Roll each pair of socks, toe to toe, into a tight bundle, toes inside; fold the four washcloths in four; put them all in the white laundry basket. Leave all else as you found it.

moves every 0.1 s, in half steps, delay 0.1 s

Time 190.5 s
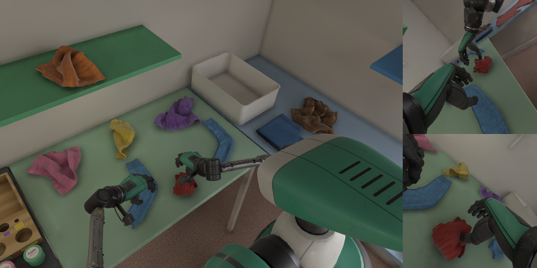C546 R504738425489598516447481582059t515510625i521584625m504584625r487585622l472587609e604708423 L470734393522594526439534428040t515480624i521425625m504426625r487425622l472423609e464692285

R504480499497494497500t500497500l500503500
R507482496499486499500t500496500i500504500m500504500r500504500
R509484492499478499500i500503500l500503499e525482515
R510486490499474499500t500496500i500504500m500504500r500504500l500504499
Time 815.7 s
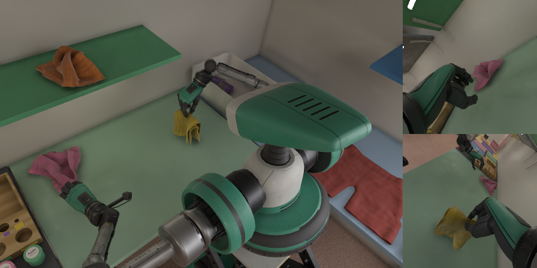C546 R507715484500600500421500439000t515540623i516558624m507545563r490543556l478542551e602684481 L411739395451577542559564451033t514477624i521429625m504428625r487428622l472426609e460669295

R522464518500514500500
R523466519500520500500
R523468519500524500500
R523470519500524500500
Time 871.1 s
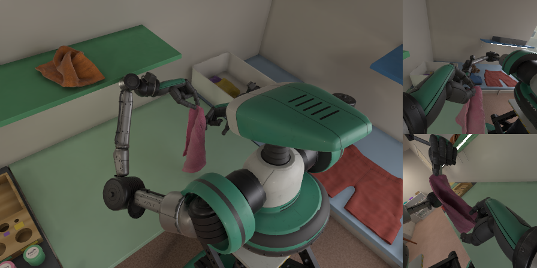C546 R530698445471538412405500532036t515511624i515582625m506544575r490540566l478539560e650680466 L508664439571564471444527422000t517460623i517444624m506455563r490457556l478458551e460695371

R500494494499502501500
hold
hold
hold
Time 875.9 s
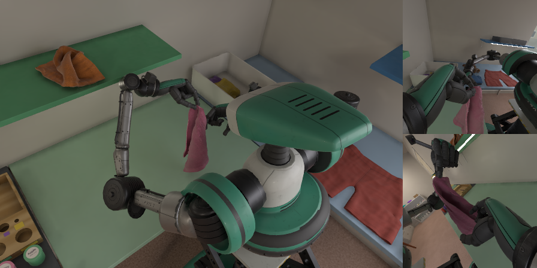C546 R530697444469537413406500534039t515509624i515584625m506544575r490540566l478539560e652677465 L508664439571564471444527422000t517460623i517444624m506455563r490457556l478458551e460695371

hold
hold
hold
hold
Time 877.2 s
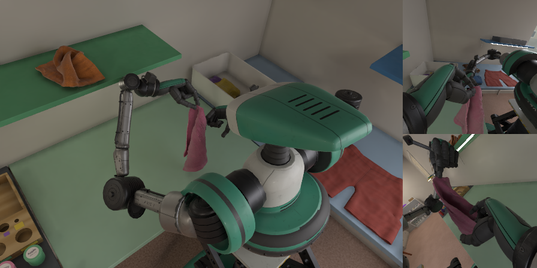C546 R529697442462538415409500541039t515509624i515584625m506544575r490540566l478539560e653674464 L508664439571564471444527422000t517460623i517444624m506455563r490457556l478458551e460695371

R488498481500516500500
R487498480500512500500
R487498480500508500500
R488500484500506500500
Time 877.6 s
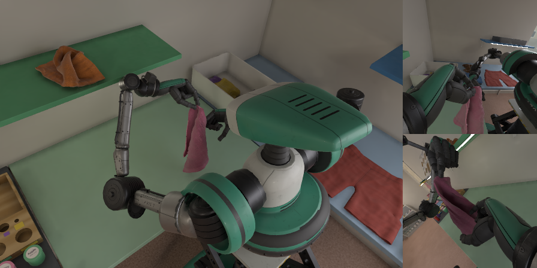C546 R526696438453538420414500550039t515509624i515584625m506544575r490540566l478539560e653672464 L508664439571564471444527422000t517460623i517444624m506455563r490457556l478458551e460695371

R492500488500504500500
hold
R499498499
hold
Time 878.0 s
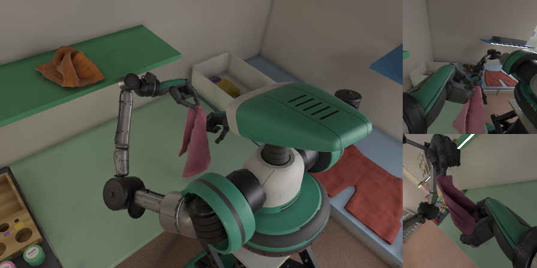C546 R524696435451537421415500553039t515509624i515584625m506544575r490540566l478539560e652674464 L508664439571564471444527422000t517460623i517444624m506455563r490457556l478458551e460695371

hold
hold
hold
hold
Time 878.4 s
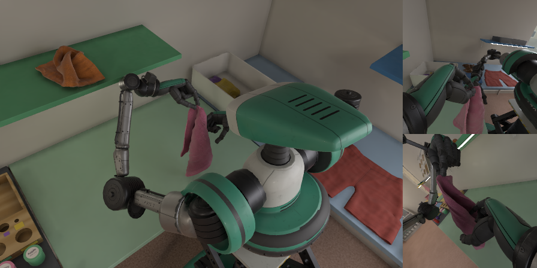C546 R524696435451537421415500553039t515509624i515584625m506544575r490540566l478539560e652675464 L508664439571564471444527422000t517460623i517444624m506455563r490457556l478458551e460695371

hold
hold
hold
hold
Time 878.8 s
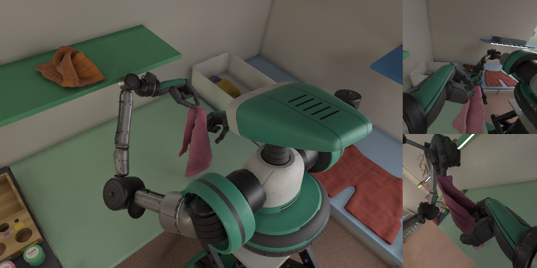C546 R524696435451537421415500553039t515509624i515584625m506544575r490540566l478539560e652675464 L508664439571564471444527422000t517460623i517444624m506455563r490457556l478458551e460695371

hold
hold
hold
hold
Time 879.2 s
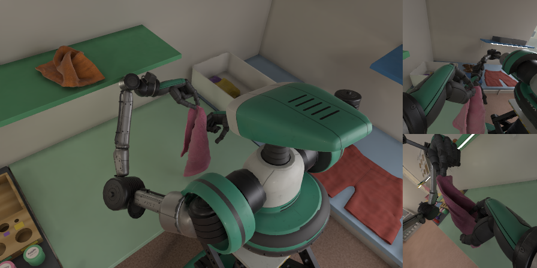C546 R524696435451537421415500553039t515509624i515584625m506544575r490540566l478539560e652675464 L508664439571564471444527422000t517460623i517444624m506455563r490457556l478458551e460695371

hold
hold
hold
hold
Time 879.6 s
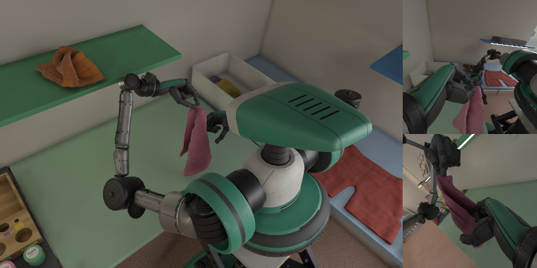C546 R524696435451537421415500553039t515509624i515584625m506544575r490540566l478539560e652675464 L508664439571564471444527422000t517460623i517444624m506455563r490457556l478458551e460695371

hold
hold
hold
hold
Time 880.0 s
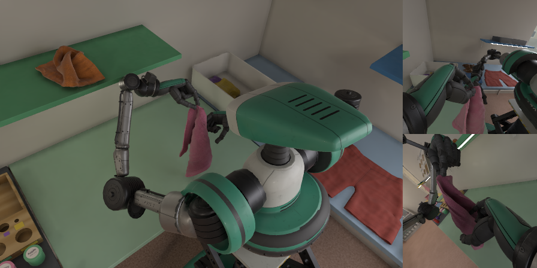C546 R524696435451537421415500553039t515509624i515584625m506544575r490540566l478539560e652675464 L508664439571564471444527422000t517460623i517444624m506455563r490457556l478458551e460695371

hold
hold
hold
hold
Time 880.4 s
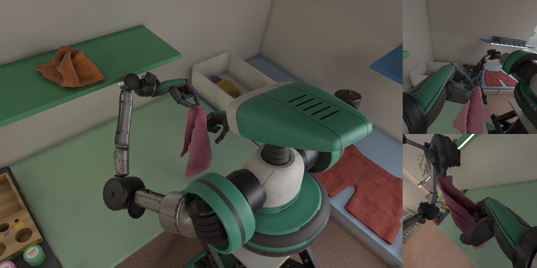C546 R524696435451537421415500553039t515509624i515584625m506544575r490540566l478539560e652675464 L508664439571564471444527422000t517460623i517444624m506455563r490457556l478458551e460695371

hold
hold
hold
hold
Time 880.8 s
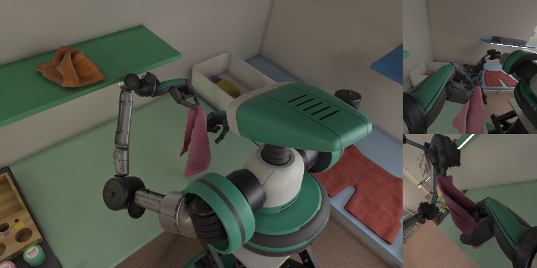C546 R524696435451537421415500553039t515509624i515584625m506544575r490540566l478539560e652675464 L508664439571564471444527422000t517460623i517444624m506455563r490457556l478458551e460695371

hold
hold
hold
hold
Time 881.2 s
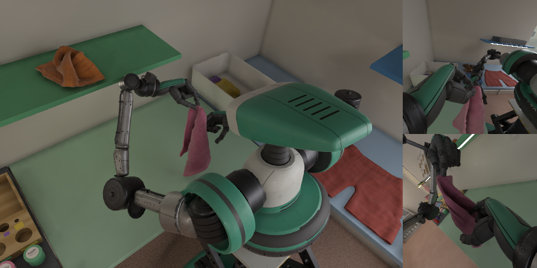C546 R524696435451537421415500553039t515509624i515584625m506544575r490540566l478539560e652675464 L508664439571564471444527422000t517460623i517444624m506455563r490457556l478458551e460695371

hold
hold
hold
hold
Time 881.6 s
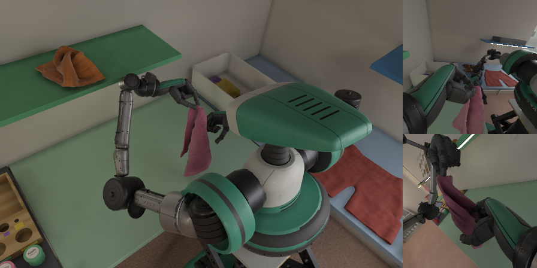C546 R524696435451537421415500553039t515509624i515584625m506544575r490540566l478539560e652675464 L508664439571564471444527422000t517460623i517444624m506455563r490457556l478458551e460695371

hold
hold
hold
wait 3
R496502496500496500500t500501500
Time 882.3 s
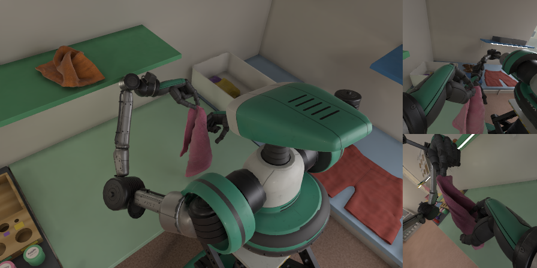C546 R524696435451537421415500553039t515509624i515584625m506544575r490540566l478539560e652675464 L508664439571564471444527422000t517460623i517444624m506455563r490457556l478458551e460695371

R492502494500492500500i500499500
R489502494500490500500
R489502494500490500500
R490504493500492500500
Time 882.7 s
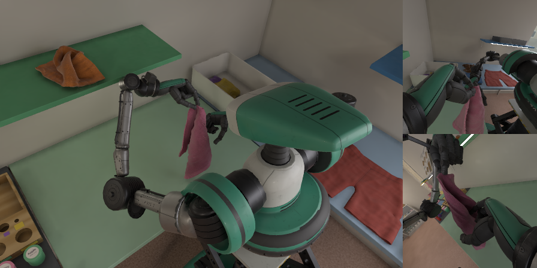C546 R522697434456537419412500548038t515510624i515583625m506544575r490540566l478539560e650679466 L508664439571564471444527422000t517460623i517444624m506455563r490457556l478458551e460695371

R490504493500492500500
R492504491500492500500
R492504491501494501500
hold
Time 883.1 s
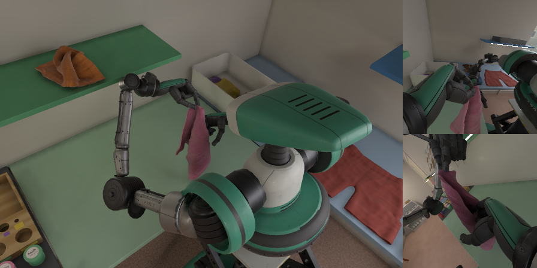C546 R520698432460537416410500543038t515510624i515583625m506544575r490540566l478539560e646685467 L508664439571564471444527422000t517460623i517444624m506455563r490457556l478458551e460695371

hold
hold
hold
hold
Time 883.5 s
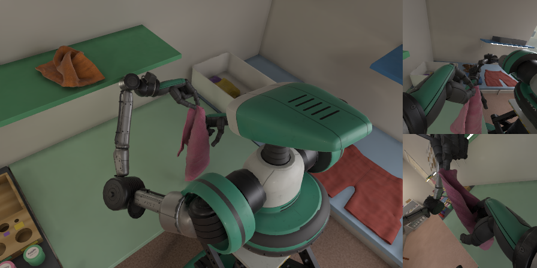C546 R520698432461537416409499542038t515510624i515583625m506544575r490540566l478539560e645686467 L508664439571564471444527422000t517460623i517444624m506455563r490457556l478458551e460695371

hold
hold
hold
hold
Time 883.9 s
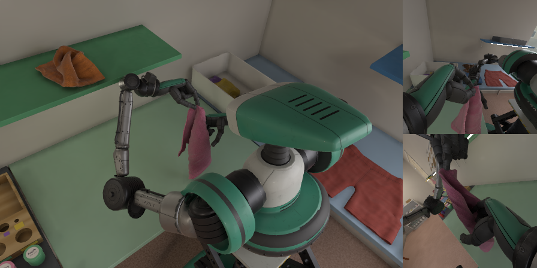C546 R520698432461537416409499542038t515510624i515583625m506544575r490540566l478539560e645686467 L508664439571564471444527422000t517460623i517444624m506455563r490457556l478458551e460695371

hold
hold
hold
hold
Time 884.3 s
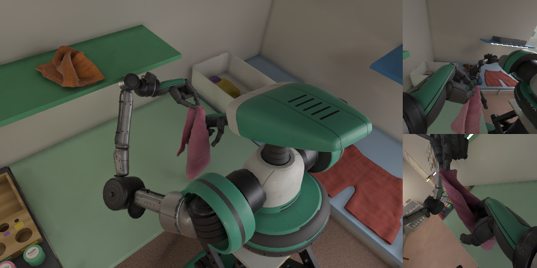C546 R520698432461537416409499542038t515510624i515583625m506544575r490540566l478539560e645686467 L508664439571564471444527422000t517460623i517444624m506455563r490457556l478458551e460695371

hold
hold
hold
hold
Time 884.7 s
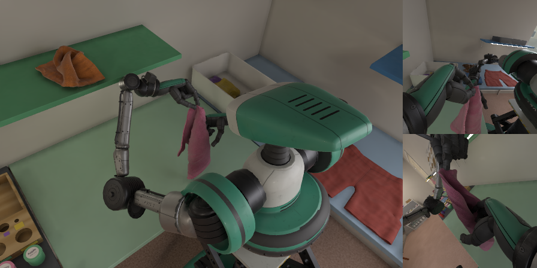C546 R520698432461537416409499542038t515510624i515583625m506544575r490540566l478539560e645686467 L508664439571564471444527422000t517460623i517444624m506455563r490457556l478458551e460695371

hold
hold
hold
hold
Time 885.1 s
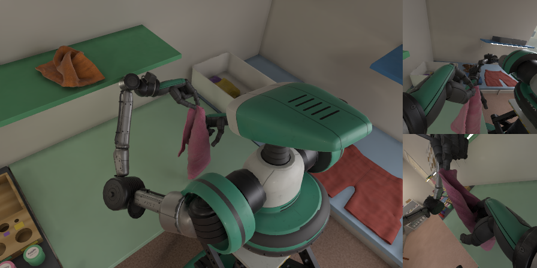C546 R520698432461537416409499542038t515510624i515583625m506544575r490540566l478539560e645686467 L508664439571564471444527422000t517460623i517444624m506455563r490457556l478458551e460695371

hold
hold
hold
hold
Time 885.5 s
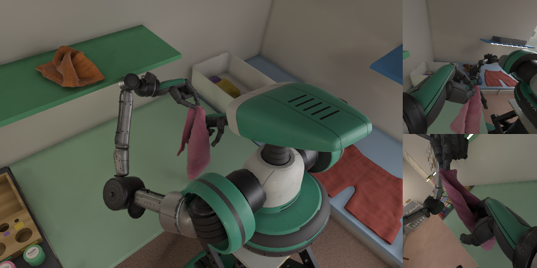C546 R520698432461537416409499542038t515510624i515583625m506544575r490540566l478539560e645686467 L508664439571564471444527422000t517460623i517444624m506455563r490457556l478458551e460695371

hold
hold
hold
hold
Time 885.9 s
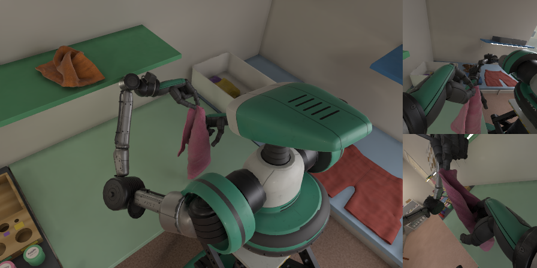C546 R520698432461537416409499542038t515510624i515583625m506544575r490540566l478539560e645686467 L508664439571564471444527422000t517460623i517444624m506455563r490457556l478458551e460695371

hold
hold
R500508500500496500500
R501516501500492500500t500501500e493508501
R501520501499492499500
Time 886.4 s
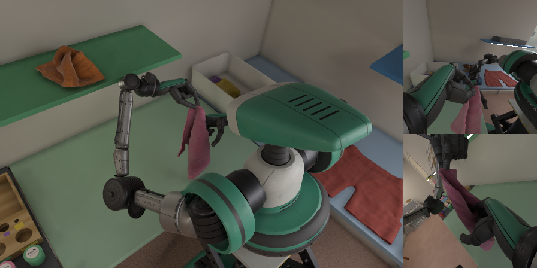C546 R520699432462537416409499541038t515510624i515583625m506544575r490540566l478539560e645687467 L508664439571564471444527422000t517460623i517444624m506455563r490457556l478458551e460695371

R501520501500492500500i500499500
R501520501500492500500
R501520504500492500500t500501500i500498500
R501520504500492500500i500499500
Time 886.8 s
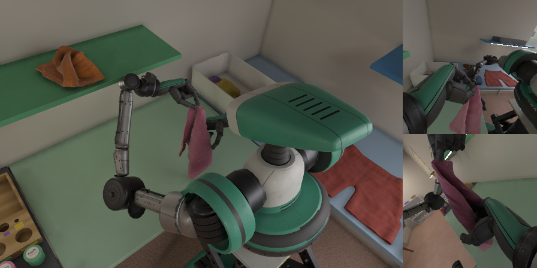C546 R520703432467537413406500535037t514511624i515582625m506544575r490540566l478539560e644689467 L508664439571564471444527422000t517460623i517444624m506455563r490457556l478458551e460695371

R503520503500490500500t501501500i500499500
R501520504501490499500
R498520504501490499500
R500522506500488500500t500501500
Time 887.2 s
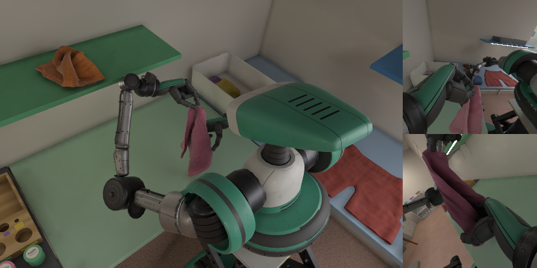C546 R521708433473537411404500529036t515512624i515581625m506544575r490540566l478539560e641693467 L508664439571564471444527422000t517460623i517444624m506455563r490457556l478458551e460695371

R500520506500488500500t500502500i500499500
R500520506500488500500t500504500i500495500m500500499r500500499l500500499
R500520506500488500500t500502500i500498500r500501500
R500522503500488500500t500506500i500495500r500500499
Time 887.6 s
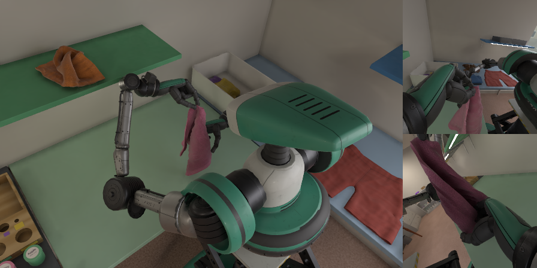C546 R521712434481537409402500520033t515513624i515580625m506544574r490540566l478539560e638698467 L508664439571564471444527422000t517460623i517444624m506455563r490457556l478458551e460695371

R500520503500490500500t500511499i501490499m500500497r500500497l501500498
R500512503500494500500t500509499i501491499l501500497
Rm500500497r500500497
Rt500502500m500500497r500500497l500500498
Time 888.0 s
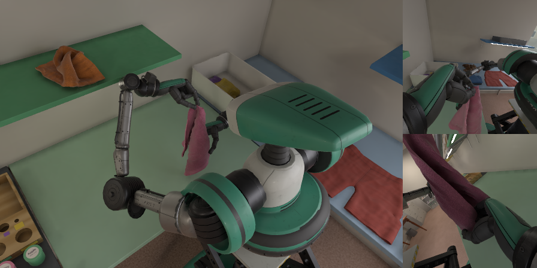C546 R521716435488537408401501514019t515523623i516570625m506544572r490540564l479539557e635701466 L508664439571564471444527422000t517460623i517444624m506455563r490457556l478458551e460695371

Rt500500501m500500497l500501498
Rt500499501i500501501r500501498
Ri499501501m500500501r500501500l501500500
Rr500501501l500499501
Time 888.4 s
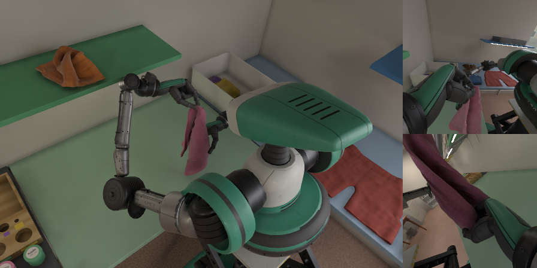C546 R521716435488537408401501513018t515524624i516569625m507544568r490540561l479540555e635701466 L508664439571564471444527422000t517460623i517444624m506455563r490457556l478458551e460695371

Rt500501500i500499500m500500502r500500502l500499502
Ri500499500m500500502
Rr500500502
Rl500500501
Rm500500501
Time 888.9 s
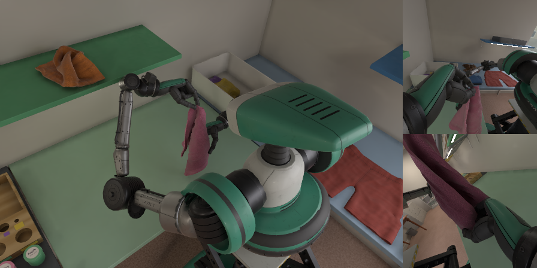C546 R521716435488537408401501513017t515524624i515570625m507543571r490541563l479539557e635701466 L508664439571564471444527422000t517460623i517444624m506455563r490457556l478458551e460695371

hold
Rm500500501r500500501l501500501
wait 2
R501498504501494501500t500499500m500500501
R501498510503490500500t500498500i500502500m500500502r500499501l500500501
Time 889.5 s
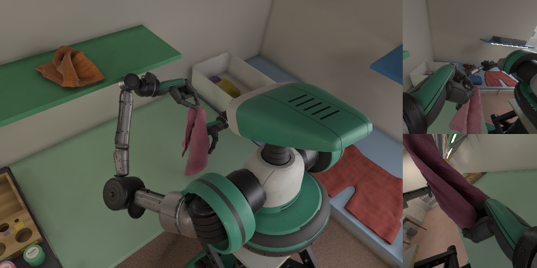C546 R521716435488537408401501513017t515524624i515570625m507543572r491541564l479539558e635701466 L508664439571564471444527422000t517460623i517444624m506455563r490457556l478458551e460695371

R500500511503488500500t500496500i500504500
R500500511503486500500r500500501l500500501
R500498511503486500500
R500498511503486500500
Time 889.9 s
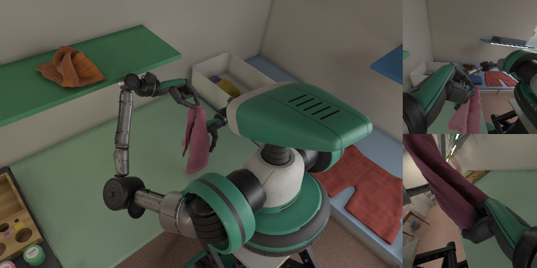C546 R521716437496539408400500505022t515521624i515573625m507543574r491540565l479539559e631703467 L508664439571564471444527422000t517460623i517444624m506455563r490457556l478458551e460695371

R500500511501488501500
R501500513501488501500
R502500511503488500500
R501498510503488500500
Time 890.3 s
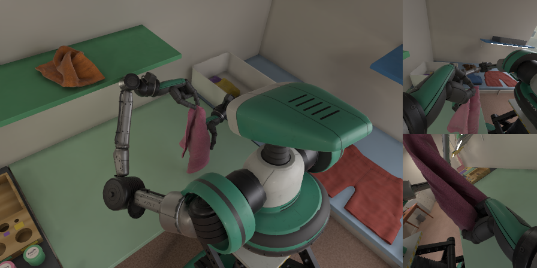C546 R522716440504540409400500495023t515520624i515574625m507543574r491541566l479539559e626704469 L508664439571564471444527422000t517460623i517444624m506455563r490457556l478458551e460695371

R500498506500492500500
R500500503500496500500
R500500500
hold
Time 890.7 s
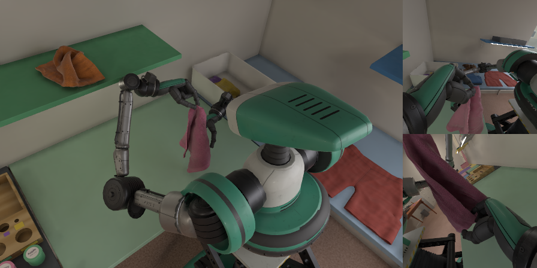C546 R522716441510541409401500489023t515520624i515574625m507543574r491541566l479539559e623705469 L508664439571564471444527422000t517460623i517444624m506455563r490457556l478458551e460695371

hold
hold
hold
hold
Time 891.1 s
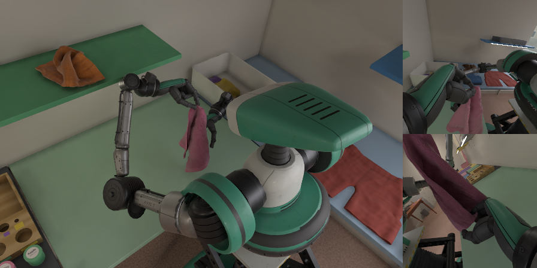C546 R522716441510541409401500489023t515520624i515574625m507543574r491541566l479539559e623705469 L508664439571564471444527422000t517460623i517444624m506455563r490457556l478458551e460695371

hold
hold
hold
hold
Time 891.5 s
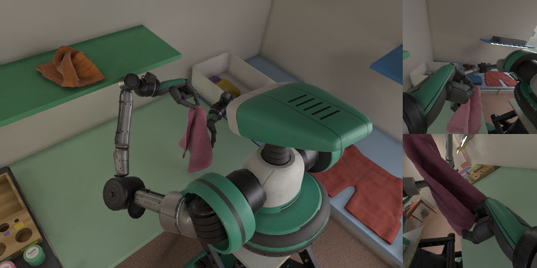C546 R522716441510541409401500489023t515520624i515574625m507543574r491541566l479539559e623705469 L508664439571564471444527422000t517460623i517444624m506455563r490457556l478458551e460695371

hold
hold
hold
hold
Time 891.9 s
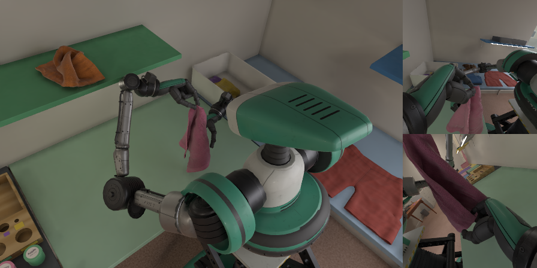C546 R522716441510541409401500489023t515520624i515574625m507543574r491541566l479539559e623705469 L508664439571564471444527422000t517460623i517444624m506455563r490457556l478458551e460695371

hold
hold
hold
hold
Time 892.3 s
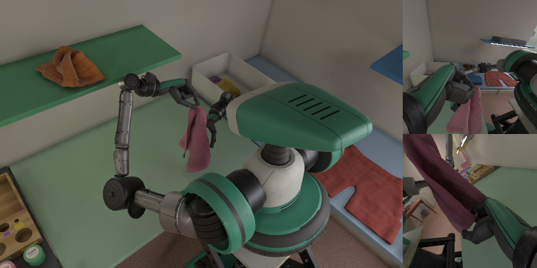C546 R522716441510541409401500489023t515520624i515574625m507543574r491541566l479539559e623705469 L508664439571564471444527422000t517460623i517444624m506455563r490457556l478458551e460695371

hold
hold
hold
hold
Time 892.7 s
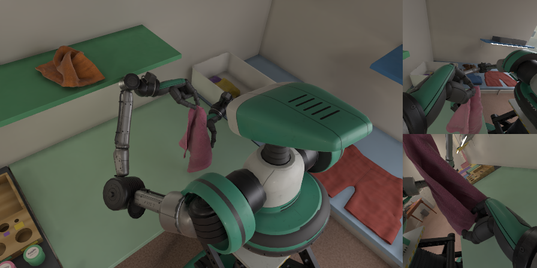C546 R522716441510541409401500489023t515520624i515574625m507543574r491541566l479539559e623705469 L508664439571564471444527422000t517460623i517444624m506455563r490457556l478458551e460695371

hold
hold
hold
hold
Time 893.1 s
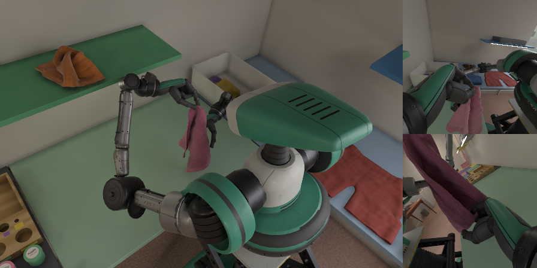C546 R522716441510541409401500489023t515520624i515574625m507543574r491541566l479539559e623705469 L508664439571564471444527422000t517460623i517444624m506455563r490457556l478458551e460695371

hold
hold
hold
hold
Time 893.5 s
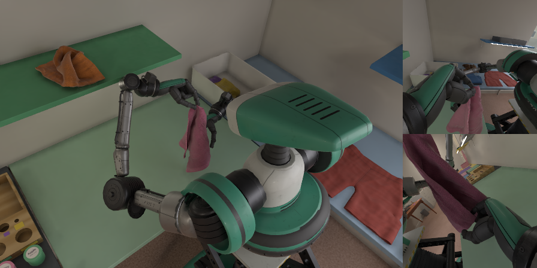C546 R522716441510541409401500489023t515520624i515574625m507543574r491541566l479539559e623705469 L508664439571564471444527422000t517460623i517444624m506455563r490457556l478458551e460695371

hold
hold
hold
hold
